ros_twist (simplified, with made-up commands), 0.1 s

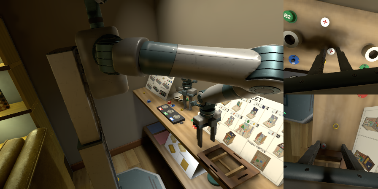R 449 -249 51, 0 0 -100, 100 7 0, 70. L 584 141 17, 0 0 -100, 38 -92 0, 36. Base. Camera 21 -786 652, 21 89 -41, 95 -29 -14

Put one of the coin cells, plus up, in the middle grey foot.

right_twist: {linear: {x: 0.000, y: 0.000, z: 0.000}, angular: {x: 0.00, y: 0.00, z: 0.00}}
right_gripper: {position: 0.070}
left_twist: {linear: {x: -0.003, y: -0.009, z: 0.003}, angular: {x: 0.00, y: 0.00, z: 0.00}}
left_gripper: {position: 0.013}
cmd_vel: {linear: {x: 0.000, y: 0.000}, angular: {z: 0.00}}
